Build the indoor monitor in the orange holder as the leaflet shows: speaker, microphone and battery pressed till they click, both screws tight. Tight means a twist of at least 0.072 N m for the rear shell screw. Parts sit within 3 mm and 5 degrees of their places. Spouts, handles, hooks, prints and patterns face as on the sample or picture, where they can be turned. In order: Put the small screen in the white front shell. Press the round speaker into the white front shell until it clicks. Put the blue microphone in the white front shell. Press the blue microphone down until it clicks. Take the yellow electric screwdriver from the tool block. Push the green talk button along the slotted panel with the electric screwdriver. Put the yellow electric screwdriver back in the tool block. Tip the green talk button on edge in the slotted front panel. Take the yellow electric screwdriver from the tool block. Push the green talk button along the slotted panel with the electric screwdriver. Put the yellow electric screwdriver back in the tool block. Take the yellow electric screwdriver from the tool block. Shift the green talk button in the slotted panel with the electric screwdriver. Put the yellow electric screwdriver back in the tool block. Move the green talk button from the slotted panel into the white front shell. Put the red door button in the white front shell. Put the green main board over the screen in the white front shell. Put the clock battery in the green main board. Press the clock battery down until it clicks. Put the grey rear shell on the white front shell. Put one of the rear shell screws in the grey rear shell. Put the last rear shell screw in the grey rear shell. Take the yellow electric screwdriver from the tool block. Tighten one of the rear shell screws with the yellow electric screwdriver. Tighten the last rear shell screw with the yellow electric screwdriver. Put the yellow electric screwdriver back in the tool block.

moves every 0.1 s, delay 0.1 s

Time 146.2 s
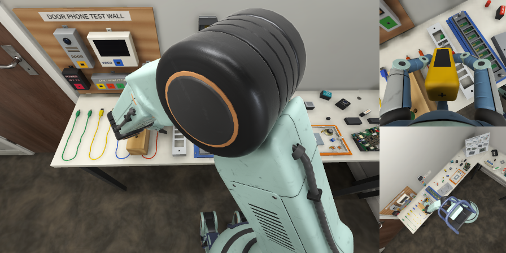C558 R475636346529573562559537428040t500470645i526514645m478512645e508526277

R495486502495503500500t501530485
R495485512492505500500t501530485
R496486520489507500500t501530485
R497488526487509500500t501530485
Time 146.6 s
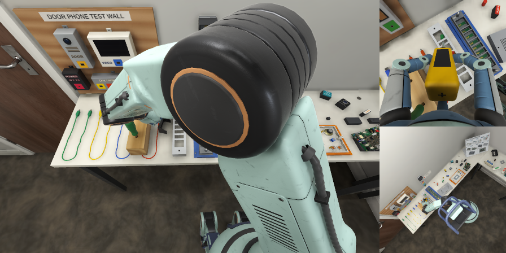C558 R474631349532578553555530422040t500470645i526514645m478512645e509525277

R497490530485510499500t501530485
R498492531485509499500t501530485
R498494531486509499500t501530485
R498496530487510499500t501530485m517489491
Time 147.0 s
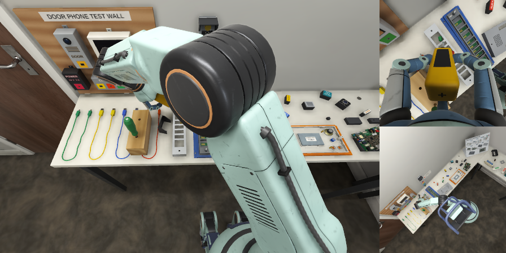C558 R473627361539587529542511410040t500470645i526514645m478512645e506534287

R498499525489508499500t501530485
R499501519491506499500t501530485
R499500511495503500500t501530485
Rt501530485i469471475
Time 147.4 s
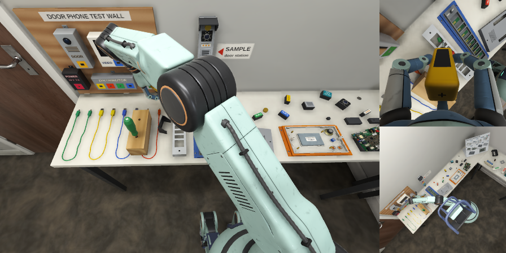C559 R473627370542590510532495405040t500470645i526514645m478512645e501552298

Rt501530485
Rt501530485
Rt501530485
Rt501530485
Rt501530485
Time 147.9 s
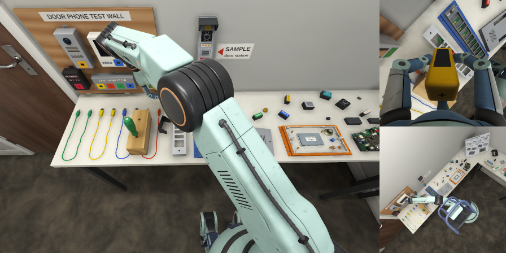C558 R472627371542590510532495405040t500470645i526514645m478512645e501554299

Rt501530485
Rt501530485
R500500501t501530485
R500501502500500499500t501530485
R502503502t501530485
R503506501t501530485
